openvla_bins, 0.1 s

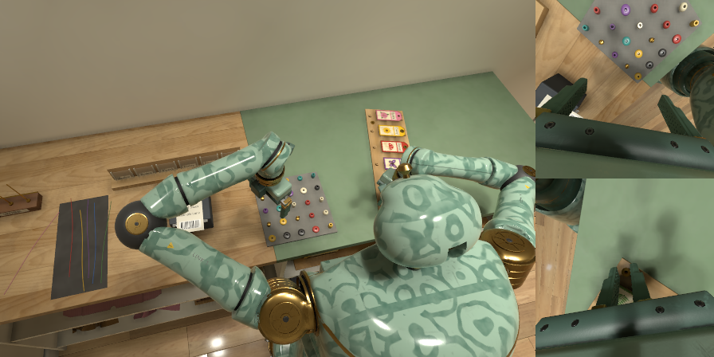R 370 83 1041, -14 61 78, -69 -63 36, 18. L 1 52 874, -2 50 86, 68 64 -36, 110. Base. Camera 964, 2 -51 -86

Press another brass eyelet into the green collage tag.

127 129 130 128 128 128 42 128 128 128 128 128 128 255 128 128 128
